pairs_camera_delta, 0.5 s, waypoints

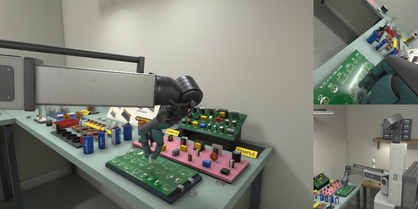R -16 154 607, 1 98 19, -77 -12 63, 6, tips 15 37 122, 23 58 122, 7 57 123, -8 28 64, -17 31 57. Base. Camera 312, 0 -98 -18

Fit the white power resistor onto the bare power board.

position x=-1 y=+14 z=+3 rotation rx=-0.1 ry=-2.2 rz=-0.7 grip=-6 thumb thumb_x=+0 thumb_y=+10 thumb_z=-4 index index_x=+0 index_y=-2 index_z=+0 middle middle_x=-1 middle_y=-7 middle_z=-3 ring ring_x=+0 ring_y=+0 ring_z=-1 little little_x=+1 little_y=+0 little_z=+1
